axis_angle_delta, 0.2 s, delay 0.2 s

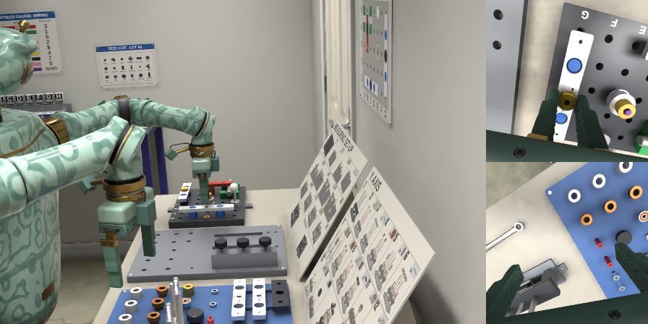R 447 -238 167, -1 0 -100, 17 99 0, 110. L 435 407 60, -1 0 -100, -12 99 0, 21. Base. Camera 785 -1147 599, -15 95 -27, 99 14 -6

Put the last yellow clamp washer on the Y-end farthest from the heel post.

right position: 0.0 0.0 0.0
left position: 0.0 0.0 -0.3; rotation: 0.00 -0.94 0.34 0.2; gripper: 0.0
